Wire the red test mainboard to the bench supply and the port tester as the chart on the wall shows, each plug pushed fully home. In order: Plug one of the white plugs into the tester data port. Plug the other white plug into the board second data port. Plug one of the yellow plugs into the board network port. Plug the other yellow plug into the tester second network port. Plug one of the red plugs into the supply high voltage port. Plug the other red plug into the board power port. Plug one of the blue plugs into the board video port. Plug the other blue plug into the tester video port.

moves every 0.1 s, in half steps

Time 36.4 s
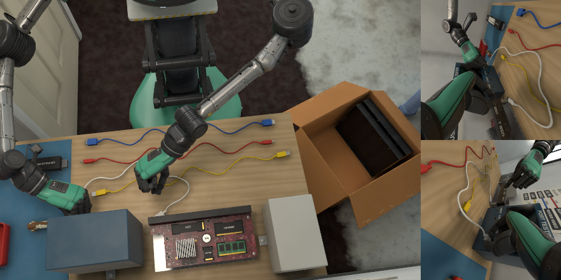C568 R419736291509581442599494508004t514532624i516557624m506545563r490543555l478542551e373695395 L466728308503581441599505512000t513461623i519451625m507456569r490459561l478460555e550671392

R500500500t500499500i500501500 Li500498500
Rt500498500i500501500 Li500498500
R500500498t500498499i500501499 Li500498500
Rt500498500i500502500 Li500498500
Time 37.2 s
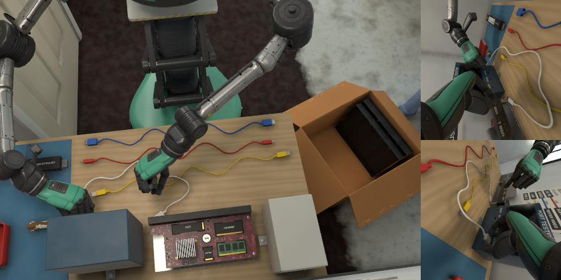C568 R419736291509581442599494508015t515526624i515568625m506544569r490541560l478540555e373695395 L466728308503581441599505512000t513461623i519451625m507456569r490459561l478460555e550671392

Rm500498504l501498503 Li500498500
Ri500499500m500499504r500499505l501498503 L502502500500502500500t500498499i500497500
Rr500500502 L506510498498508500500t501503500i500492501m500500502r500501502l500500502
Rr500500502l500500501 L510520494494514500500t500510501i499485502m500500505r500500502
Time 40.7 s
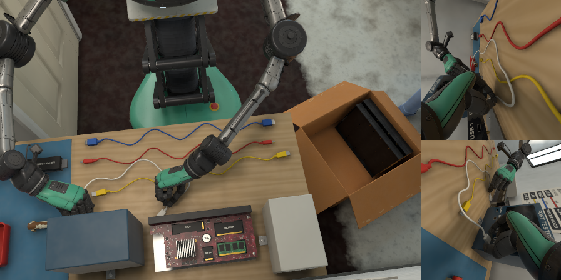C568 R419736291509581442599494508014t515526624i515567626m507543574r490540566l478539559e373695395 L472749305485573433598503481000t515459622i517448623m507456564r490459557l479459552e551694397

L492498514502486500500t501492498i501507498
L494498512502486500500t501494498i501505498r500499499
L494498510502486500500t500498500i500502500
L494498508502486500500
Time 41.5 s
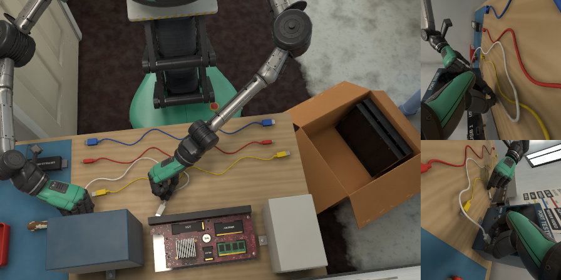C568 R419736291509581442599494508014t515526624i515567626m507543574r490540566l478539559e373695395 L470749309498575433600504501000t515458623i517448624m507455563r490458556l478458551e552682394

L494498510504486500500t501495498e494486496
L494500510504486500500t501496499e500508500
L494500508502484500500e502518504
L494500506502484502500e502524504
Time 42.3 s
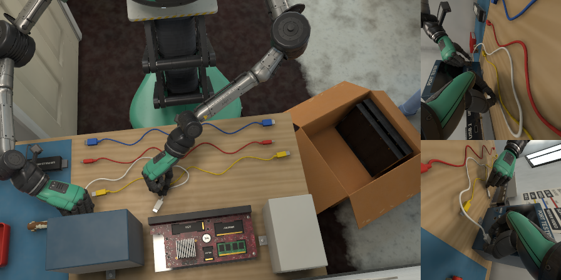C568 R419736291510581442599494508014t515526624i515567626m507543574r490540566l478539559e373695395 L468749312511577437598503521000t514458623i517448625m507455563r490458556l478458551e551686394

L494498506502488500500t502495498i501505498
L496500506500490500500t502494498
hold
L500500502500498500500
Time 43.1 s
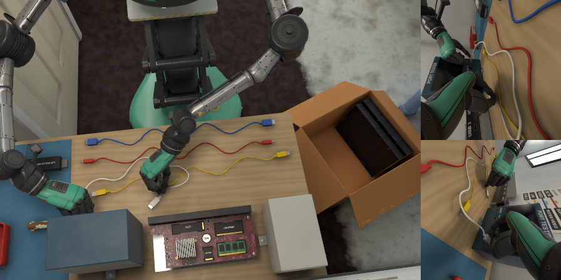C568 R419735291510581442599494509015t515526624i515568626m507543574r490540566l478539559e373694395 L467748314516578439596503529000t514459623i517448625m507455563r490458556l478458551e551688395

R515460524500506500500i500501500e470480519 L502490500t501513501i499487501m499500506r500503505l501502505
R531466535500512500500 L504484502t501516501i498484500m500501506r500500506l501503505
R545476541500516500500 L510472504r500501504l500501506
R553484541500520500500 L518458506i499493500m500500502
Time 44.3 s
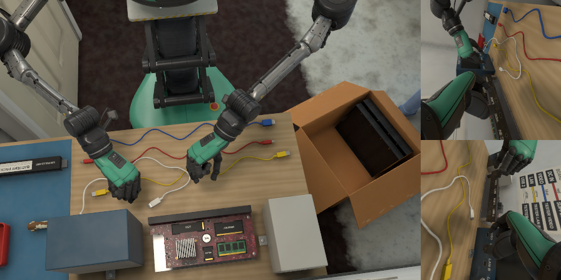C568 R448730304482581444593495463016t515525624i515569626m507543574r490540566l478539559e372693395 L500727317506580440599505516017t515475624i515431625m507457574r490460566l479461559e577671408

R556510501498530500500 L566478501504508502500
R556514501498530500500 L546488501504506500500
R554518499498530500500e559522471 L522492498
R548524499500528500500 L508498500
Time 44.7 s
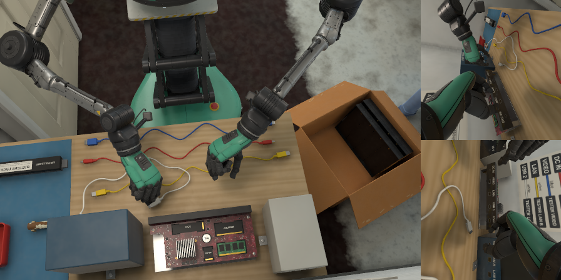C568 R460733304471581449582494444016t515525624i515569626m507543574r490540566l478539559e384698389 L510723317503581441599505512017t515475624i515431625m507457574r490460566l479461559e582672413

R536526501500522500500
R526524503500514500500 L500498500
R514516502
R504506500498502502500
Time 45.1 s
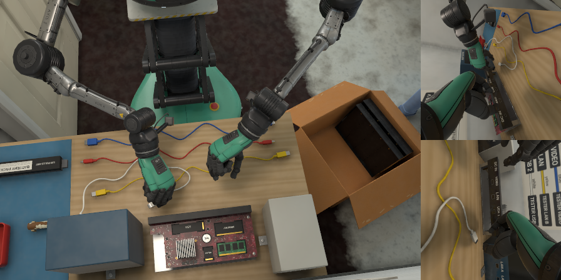C568 R466738305465581453575494435016t515525624i515569626m507543574r490540566l478539559e392701387 L511723317503581441599505512017t515475624i515431625m507457574r490460566l479461559e582672413

R498500500
R500500500500500500500
hold
R500498500
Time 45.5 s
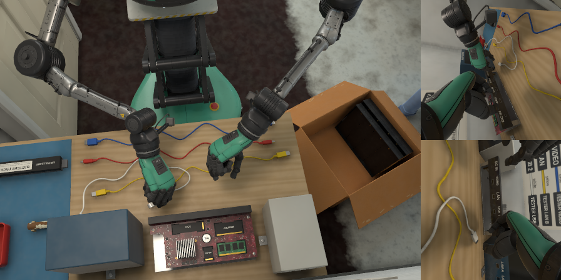C568 R466738304465581453575495434016t515525624i515569626m507543574r490540566l478539559e392702387 L511723317503581441599505512017t515475624i515431625m507457574r490460566l479461559e582672413

hold
hold
R502504502500506500500
R504508502500512500500
R506512502500516500500
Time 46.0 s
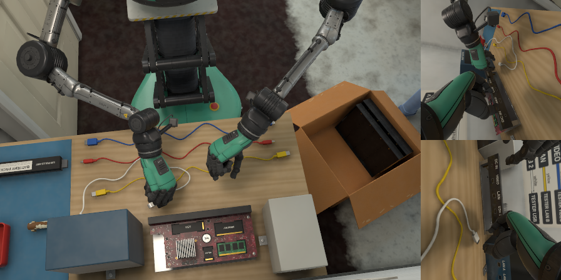C568 R466739305462581455571494430016t515525624i515569626m507543574r490540566l478539559e393702387 L510723317503581441599505512017t515475624i515431625m507457574r490460566l479461559e582672413

R504514502500520500500
R506516504500520500500
R506516502500520502500
R506522502500516502500
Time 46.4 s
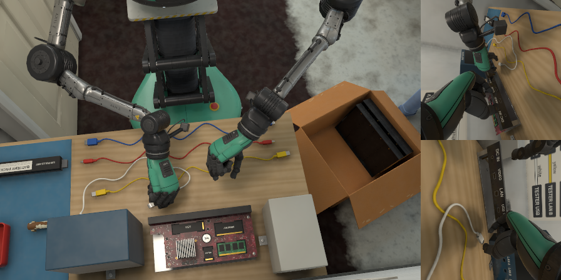C568 R467743305456581461561495421016t515525624i515569626m507543574r490540566l478539559e399705386 L510723317503581441599505512017t515475624i515431625m507457574r490460566l479461559e582672413

R504528502498512500500
R500528502498508500500
R500520500
R500512500500500500500
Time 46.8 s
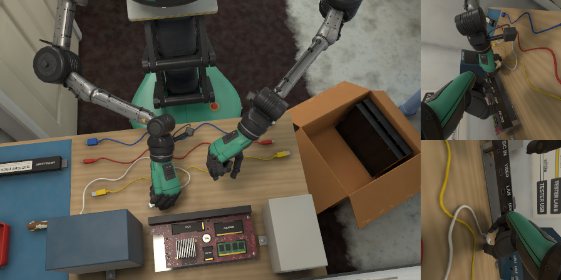C568 R467748305454581463557494418016t514525624i515569626m507543574r490540566l478539559e402707386 L510723317503581441599505512017t515475624i515431625m507457574r490460566l479461559e582672413

Rt501500500
hold
Rt503500500
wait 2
R498502500t502505500i500494500
R498500498
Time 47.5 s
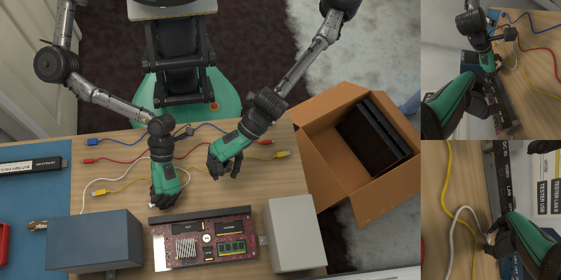C568 R467748306454581463557494418016t513525624i515568626m507543574r490540566l478539559e402707386 L511723317503581441599505512017t515475624i515431625m507457574r490460566l479461559e582672413

Ri500494500
R498502498t502505500i501493500
R500504500i501494500
Rt502505500i501493500
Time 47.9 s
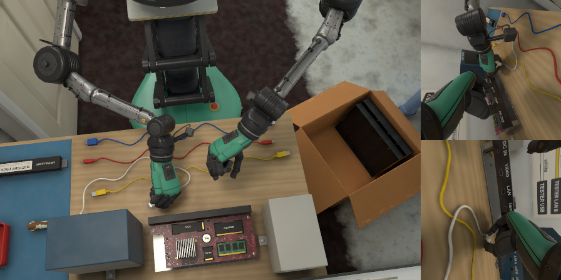C568 R467748305454581463557494418007t513529625i516559626m507543574r490540566l478539559e402707386 L510723317503581441599505512017t515475624i515431625m507457574r490460566l479461559e582672413

Rt502505500i501493500
Rt502506499i501493498
R498506500t503517494i503482492m500500498r500500497l501500498
Rt504528488i505473485m500500497
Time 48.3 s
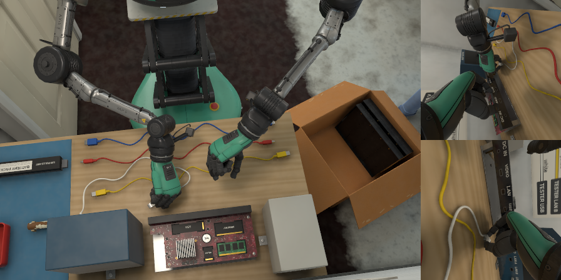C568 R467748305454581462557494418004t513531624i516556626m507543573r490540565l479539558e402707386 L511723317503581441599505512017t515475624i515431625m507457574r490460566l479461559e582672413

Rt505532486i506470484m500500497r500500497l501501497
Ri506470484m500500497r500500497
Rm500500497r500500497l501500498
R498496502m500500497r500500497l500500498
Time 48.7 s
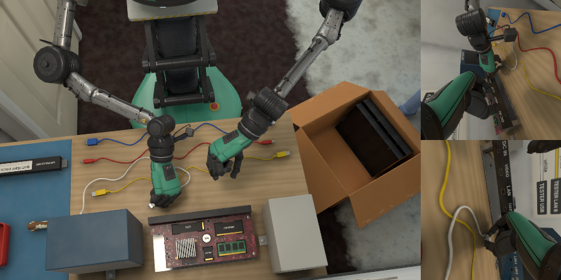C568 R467748305454581462557494418003t512532624i516556625m507544569r490540562l479540555e402707386 L511723317503581441599505512017t515475624i515431625m507457574r490460566l479461559e582672413

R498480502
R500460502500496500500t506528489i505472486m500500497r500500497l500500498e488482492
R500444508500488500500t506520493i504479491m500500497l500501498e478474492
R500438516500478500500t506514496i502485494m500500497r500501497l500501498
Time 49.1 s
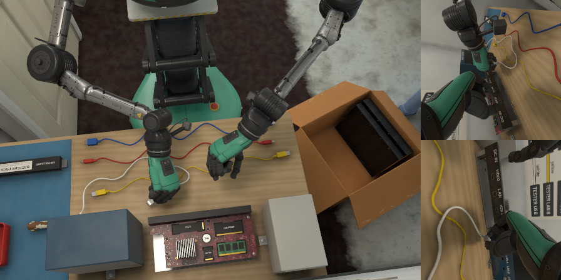C568 R467739306456581460562494421000t514538622i517549623m507544566r490540559l479540553e399704385 L511723317503581441599505512017t515475624i515431625m507457574r490460566l479461559e582672413

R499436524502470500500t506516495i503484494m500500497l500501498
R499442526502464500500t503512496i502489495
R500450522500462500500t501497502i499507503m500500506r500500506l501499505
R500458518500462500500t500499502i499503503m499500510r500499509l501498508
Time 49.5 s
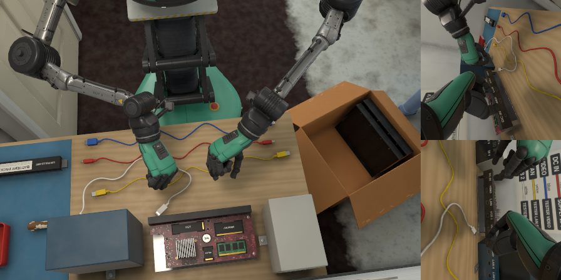C568 R468728311468580450580494440000t514538623i517550624m507543567r490540560l479540554e389699387 L510723317503581441599505512017t515475624i515431625m507457574r490460566l479461559e582672413

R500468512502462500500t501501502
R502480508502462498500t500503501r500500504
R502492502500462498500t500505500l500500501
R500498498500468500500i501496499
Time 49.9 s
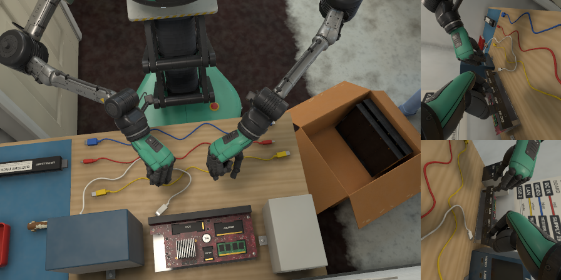C568 R468724312483580443593494464000t515540625i516552626m506544574r490540566l479539560e382696389 L511723317503581441599505512017t515475624i515431625m507457574r490460566l479461559e582672413

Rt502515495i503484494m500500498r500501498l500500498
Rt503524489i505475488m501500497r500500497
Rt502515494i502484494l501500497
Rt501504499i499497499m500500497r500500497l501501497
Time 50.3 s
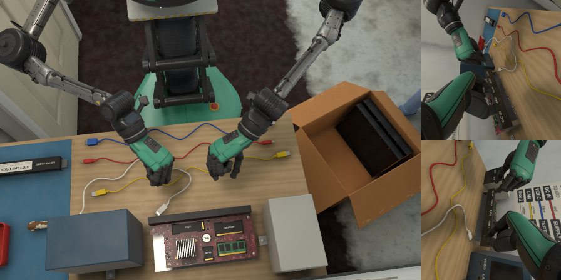C568 R469724312485581443595495468000t513541624i518550625m507544571r490540563l479539557e381695389 L511723317503581441599505512017t515475624i515431625m507457574r490460566l479461559e582672413

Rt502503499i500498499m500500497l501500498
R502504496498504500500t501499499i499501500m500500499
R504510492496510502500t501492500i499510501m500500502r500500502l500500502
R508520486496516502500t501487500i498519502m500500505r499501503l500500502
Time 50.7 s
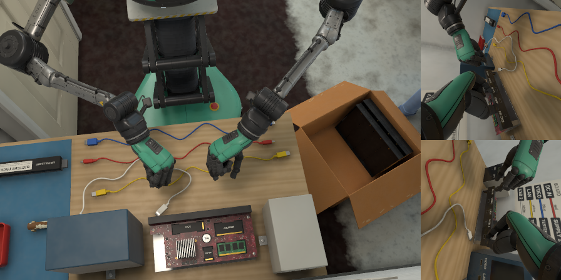C568 R469725310482579442593495463000t514536624i517552626m506544571r490540563l479539556e383696389 L510723317503581441599505512017t515475624i515431625m507457574r490460566l479461559e582672413

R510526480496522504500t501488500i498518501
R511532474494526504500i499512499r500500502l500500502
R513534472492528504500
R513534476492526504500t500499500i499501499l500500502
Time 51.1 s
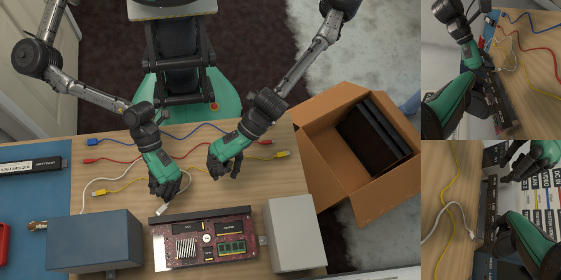C568 R471732305469577444585495447015t515526624i516568626m506544574r490540565l479539559e391700387 L511723317503581441599505512017t515475624i515431625m507457574r490460566l479461559e582672413

R510530480492522504500r500500501
R506526484494518502500
R504524488496512502500t500501500
R500516494498506502500
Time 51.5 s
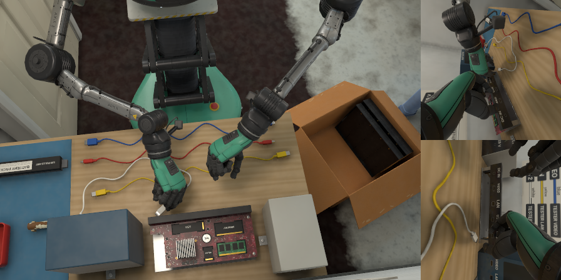C568 R472738302461574445578495438015t515526624i515567625m506544574r490541566l479539560e398704386 L511723317503581441599505512017t515475624i515431625m507457574r490460566l479461559e582672413

hold
hold
R500498502
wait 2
R500514496500506500500
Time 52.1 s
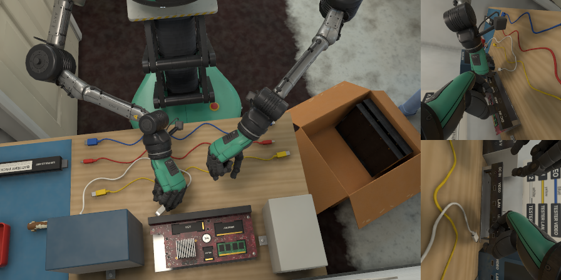C568 R472738302461574445578495438014t515527624i515567625m506544574r490541566l479539560e398704386 L511723317503581441599505512017t515475624i515431625m507457574r490460566l479461559e582672413

R500528492500512500500
R500538494500512500500
R500538494500510500500
R500532498
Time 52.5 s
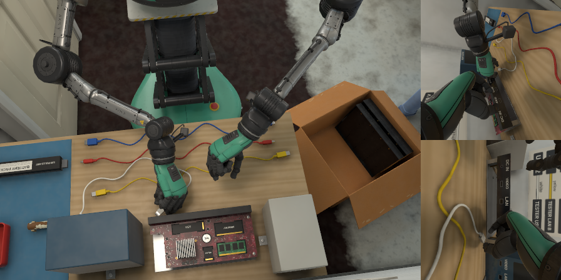C568 R472745300457574449573495431014t515527624i515567625m506544574r490541566l479539560e402707386 L511723317503581441599505512017t515475624i515431625m507457574r490460566l479461559e582672413

R500524500
R500512500
hold
Rt503500500
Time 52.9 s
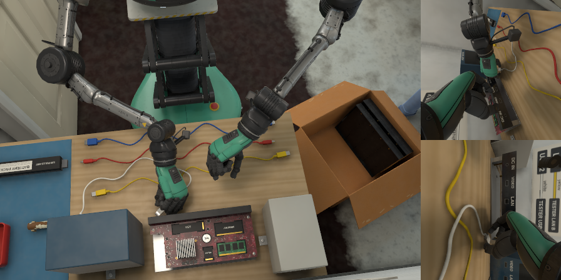C568 R472748300457574449572495431014t513526624i515567625m506544574r490541566l479539560e403708387 L511723317503581441599505512017t515475624i515431625m507457574r490460566l479461559e582672413

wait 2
R498502500t503504500i500496500
R498500498
Ri500496500
R498502498t502504500i500495500
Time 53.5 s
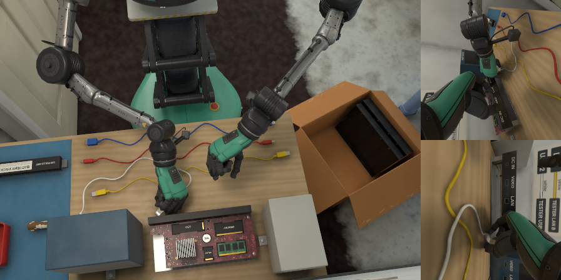C568 R471748300456574449572495431010t513528624i515564626m506544574r490541566l479539560e403708387 L510723317503581441599505512017t515475624i515431625m507457574r490460566l479461559e582672413

R500506500t502504500
Ri501495500
Rt502504500i501494500
Rt502505500i501494500
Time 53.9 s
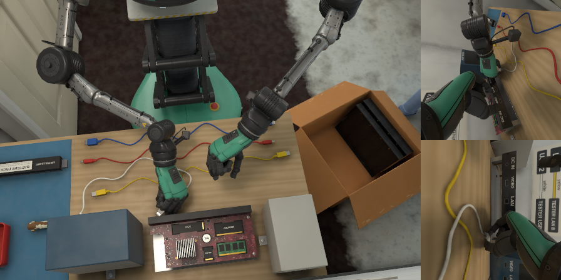C568 R472748300457574448572494431006t513531624i515560627m506544574r490541566l479539560e403708387 L511723317503581441599505512017t515475624i515431625m507457574r490460566l479461559e582672413

R498508500500500500500i501492499
R498508500t502505499i501491497
Rt503515495i503483493m500500498r500500497l500500498
Rt504524491i505474488m500500497
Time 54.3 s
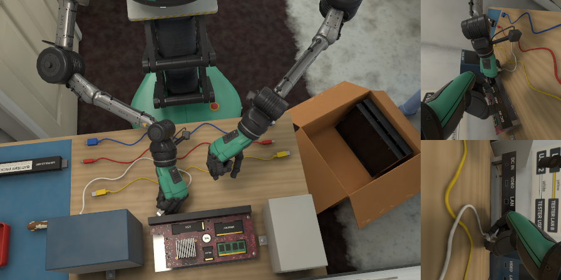C568 R472748300457574448572494431004t513533624i516558626m506544573r490541565l479539559e403708387 L511723317503581441599505512017t515475624i515431625m507457574r490460566l479461559e582672413

Rt504526490i505473488l501500497
Rt504525490m500500497r500500497l501500497
R496500506m500500497
R496492510502498500500i505473487m500500497r500500497l500500498
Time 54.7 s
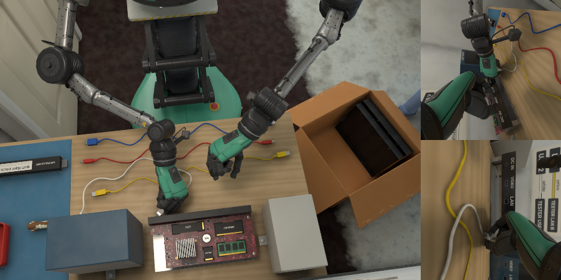C568 R472748301457574448572494431002t513534624i516558626m506544569r490540561l479539556e403708387 L511723317503581441599505512017t515475624i515431625m507457574r490460566l479461559e582672413

R496488512502490500500m500500497r500500497l500500498
R496488512500484500500t504520493i504477490m500500497l500500498e470488501
R496492512500480500500t504512496i502485494m500500497r500501497l500501498
R498494512500478500500t503511497i502487496m500500497l500501498
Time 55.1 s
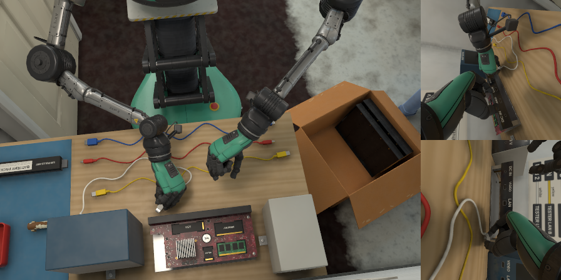C568 R471746303463574443580494440004t514532624i516557626m507544566r490541558l479540553e397707387 L510723317503581441599505512017t515475624i515431625m507457574r490460566l479461559e582672413

R498496510500476500500m500500497r500501498l500501498
R498496510502476500500t502513496r499501498
R496496510502476500500m500501498l500501499
R496496508500476500500r499501499
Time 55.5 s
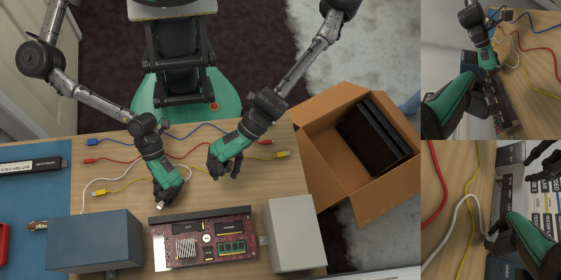C568 R471745305473574438589495455004t514532624i516558626m507545563r490542556l478541551e391705389 L511723317503581441599505512017t515475624i515431625m507457574r490460566l479461559e582672413

R496498506500474500500r500502499
R496498506500474498500
R496498506500474498500t502514496i503485495
R498498506502474500500t501513496i502486495
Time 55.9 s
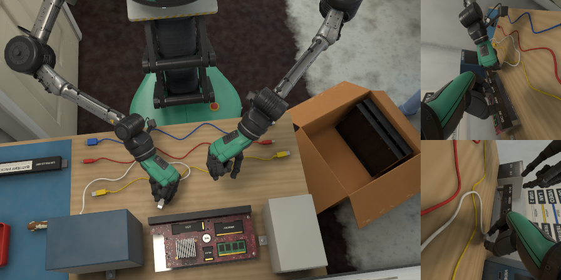C568 R471745306486574434596494473004t514532624i517558626m507545563r490543556l478542551e385701390 L511723317503581441599505512017t515475624i515431625m507457574r490460566l479461559e582672413

R498498506502474500500t501514496i502485495
R496500506500474500500t501513496i501486495
R496500506500474500500t502514496i503485495
R496498506502474500500t502513496i502486495
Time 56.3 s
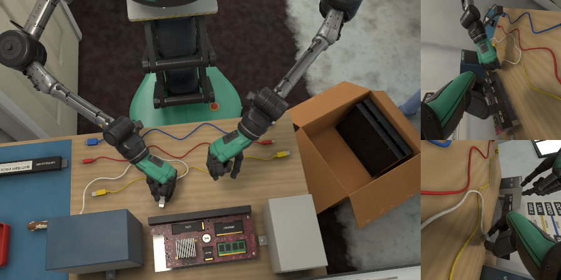C568 R471745307498574433600495492004t514532624i516558626m507545563r490543556l478542551e381696390 L511723317503581441599505512017t515475624i515431625m507457574r490460566l479461560e582672413

R496498506502474500500e488462494
R496498506500474500500t502516495i502484493
R498498504500478498500t502513496i502486495
R498500504502482498500i502487495
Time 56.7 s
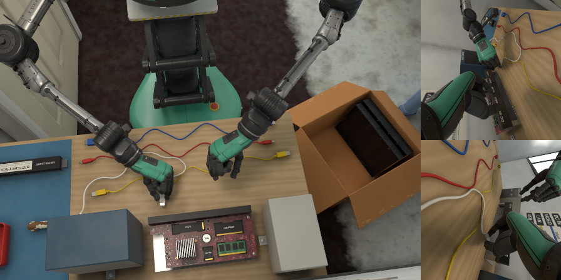C568 R470744308510574433599494509004t514532624i516558626m507545563r490543556l478542551e379690389 L511723317503581441599505512017t515475624i515431625m507457574r490460566l479461559e582672413

R498498504502488500500
hold
hold
R502500500
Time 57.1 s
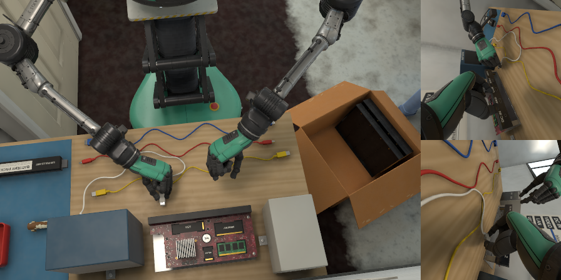C568 R470744308512574434599495512004t514532624i516558626m507545563r490543556l478542551e379690389 L510723317503581441599505512017t515475624i515431625m507457574r490460566l479461559e582672413

hold
hold
hold
hold
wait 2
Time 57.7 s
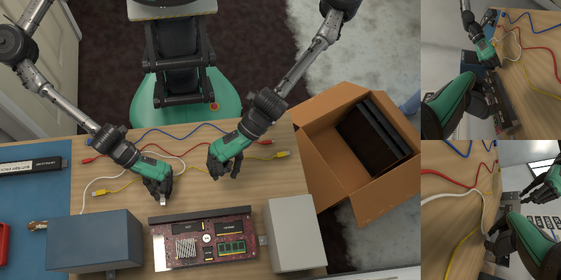C568 R470744308512574434599495512004t514532624i516558626m507545563r490543556l478542551e379690389 L511723317503581441599505512017t515475624i515431625m507457574r490460566l479461559e582672413

hold
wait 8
Rt500513496
hold
hold
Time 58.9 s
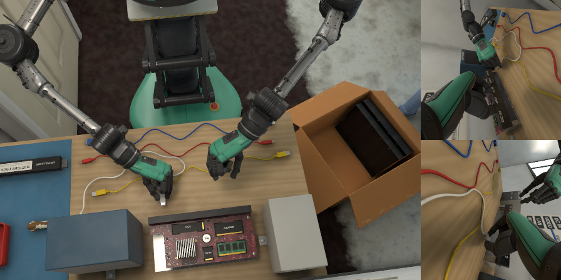C568 R470744308512574434599495512004t513532624i516558626m507545563r490543556l478542551e379690389 L511723317503581441599505512017t515475624i515431625m507457574r490460566l479461559e582672413

hold
hold
hold
hold
hold
